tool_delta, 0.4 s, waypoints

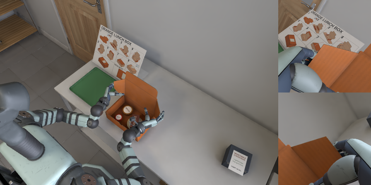R 83 987 561, 22 8 97, 97 1 -22, 81, tips 13 -10 103, 18 92 103, 4 90 105, -11 90 102. L -119 987 720, 90 11 41, 42 0 -91, 81, tips 13 11 103, 17 -91 104, 3 -90 106, -11 -90 103. Base. Camera 1166, 0 82 57, 100 0 0

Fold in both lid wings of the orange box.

R509458473544500495500t500499500i500492503m499500500r500500500 L508539474457500504499t500500501i500505502m500500500r500500500 B500500500
